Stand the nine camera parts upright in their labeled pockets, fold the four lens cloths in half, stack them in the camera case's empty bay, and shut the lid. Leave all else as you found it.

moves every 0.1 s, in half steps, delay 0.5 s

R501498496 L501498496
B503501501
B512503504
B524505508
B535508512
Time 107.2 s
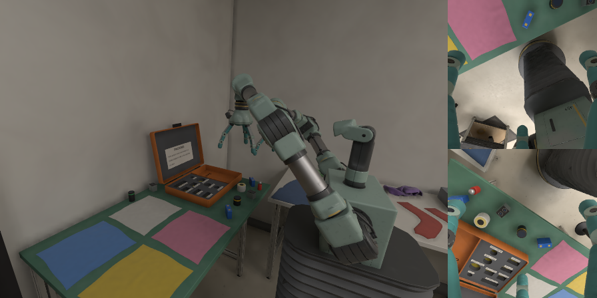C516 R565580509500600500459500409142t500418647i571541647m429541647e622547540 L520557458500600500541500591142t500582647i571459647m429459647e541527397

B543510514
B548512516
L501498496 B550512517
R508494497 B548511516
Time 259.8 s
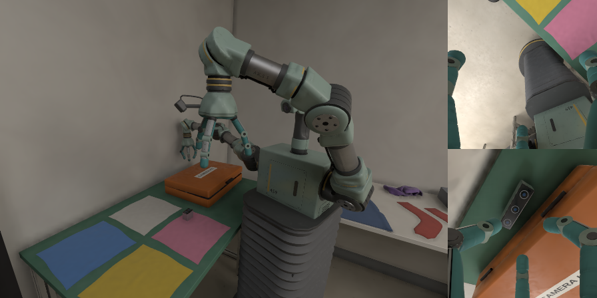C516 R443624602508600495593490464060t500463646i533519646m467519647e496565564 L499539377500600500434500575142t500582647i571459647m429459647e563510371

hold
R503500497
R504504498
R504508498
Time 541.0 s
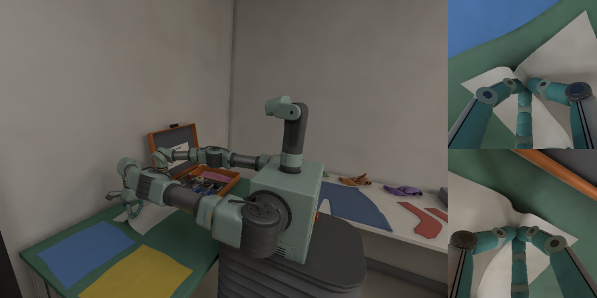C516 R425644498500600499588499452004t500482644i506496647m496497647e495580488 L403644456500600500412501548002t500516644i506500647m495501646e448578402

hold
hold
hold
hold
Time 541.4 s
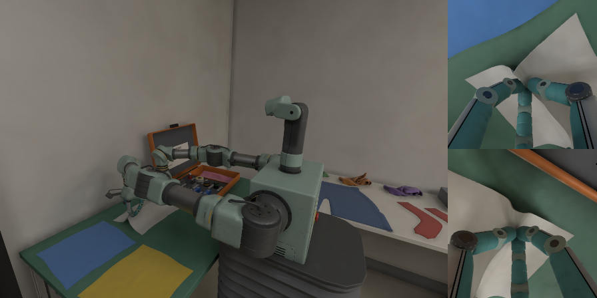C516 R425642498500600499587499452004t500483643i506496647m496496647e496579489 L403642457500600500412500548002t500516644i506500647m495501646e447576401

hold
hold
R510496495 L507498493
R510496493 L507498490e502498504
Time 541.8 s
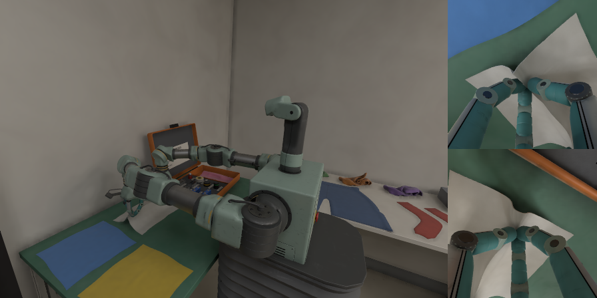C516 R425642498500600500587500452004t500483643i506496647m496496647e496579489 L403642456500600500412500548002t500516644i506500647m495501646e447576400

hold
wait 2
R507498498 L506498497
hold
hold
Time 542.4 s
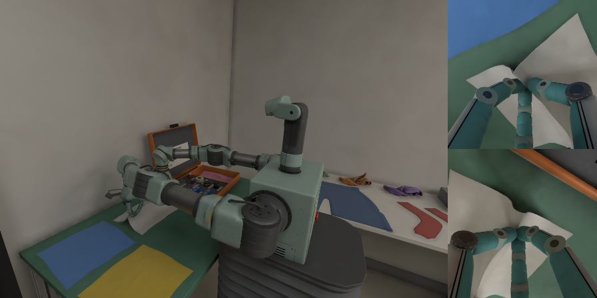C516 R426642497500600500588500452004t500483643i506496647m496496647e497578490 L403642456500600500412500548002t500516644i506500647m495501646e446575399

hold
R507490498 L507490496
R507480498 L507480496
R508468497 L504468496
R508460497 L504460496
R508452497 L507452496
R508444497 L507444496
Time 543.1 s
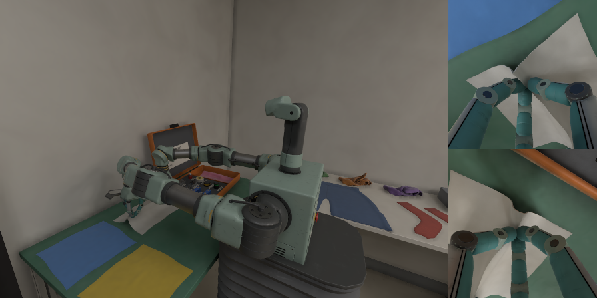C516 R426642497500600500587500452004t500483643i506496647m496496647e497578490 L403642456500600500412500548002t500516644i506500647m495501646e446574399

R510434493 L505434494500502500500
R514428488500504500500 L505428491500506500500
R516426480499508499500 L504426487499510501500
R520428472497514500500 L502428480499514501500
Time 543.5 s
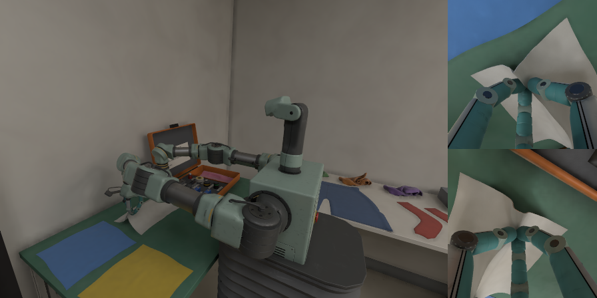C516 R426638497500600500587500451003t500483643i506496647m496496647e497576491 L403638456500600500412500548002t500516644i506500647m495501646e446572399

R523430464497516500500 L501430476497516500500
R525432458499518501500 L498432473497518500500
R527438454499522501500 L496440472499522501500
R529446448499524501500 L496446469499524501500
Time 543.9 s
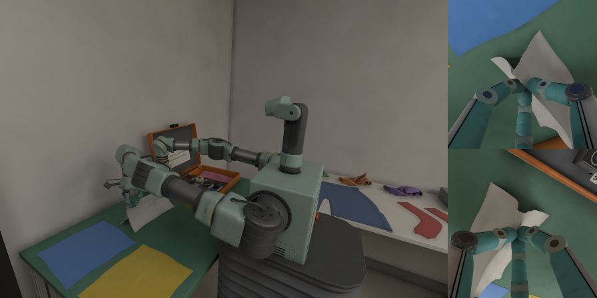C516 R426628497500600500587500451003t500483643i506496647m496496647e498570491 L403628456500600500413500549002t500516644i506500647m495501646e447566399

R529454442497528500500 L495454465499528501500
R528460435497528500500 L493460463497528503500
R526466431497530500500 L493468463497530503500
R526472428499532501500t500507498 L493472463497530503500
